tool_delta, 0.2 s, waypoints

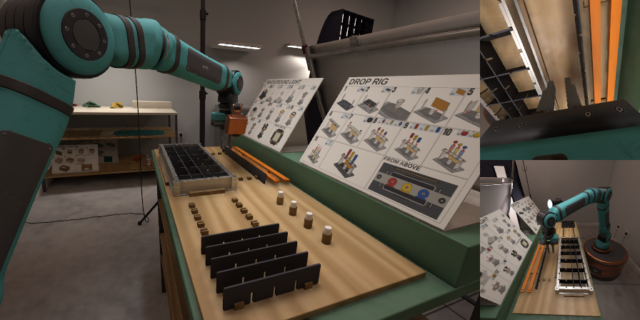R -40 209 921, 0 100 -1, 93 1 37, 20. Camera 299, 1 27 96, 100 -5 0

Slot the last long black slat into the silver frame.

R499546511499500500500
